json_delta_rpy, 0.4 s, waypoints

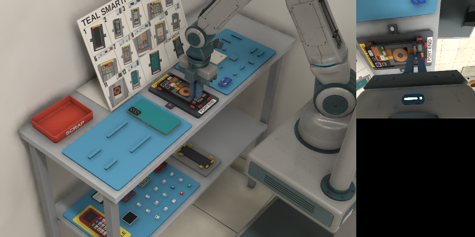R 436 127 42, -1 1 -100, -100 -7 1, 9. Base. Camera -347 1124 1134, 47 -55 -69, -74 -67 4

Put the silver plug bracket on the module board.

{"arm": {"position": {"x": 1.1, "y": 0.6, "z": -6.6}, "rotation": {"roll": -0.6, "pitch": 0.1, "yaw": 0.5}, "grip": 0.09}, "base": {"forward": -0.4, "left": 0.0, "turn_left": 0.1}}
